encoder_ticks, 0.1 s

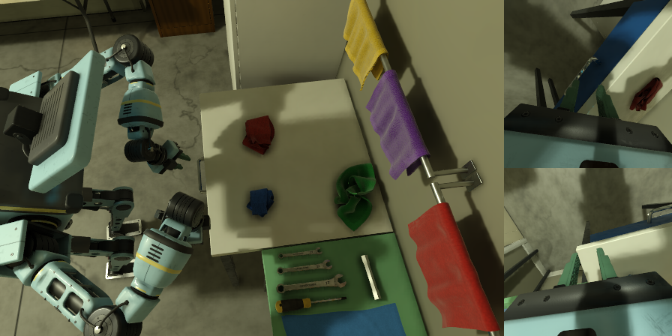R joints 139 48 -85 102 -79 102 -120, 524 -250 221, 0 -1 -100, 8 100 -1, 33. L joints 148 13 -108 117 78 -86 41, 484 44 139, 47 18 -87, 77 40 50, 33. Torso joints 251. Base. Camera 645 -549 1212, 6 44 -90, 99 -16 -1
3627,2590,1075,3205,1147,3210,683,33,3728,2194,822,3382,2933,1067,2511,33,251,0,0,2048

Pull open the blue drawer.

3627,2590,1076,3204,1147,3210,683,33,3719,2184,787,3430,2837,1085,2506,33,251,0,0,2048
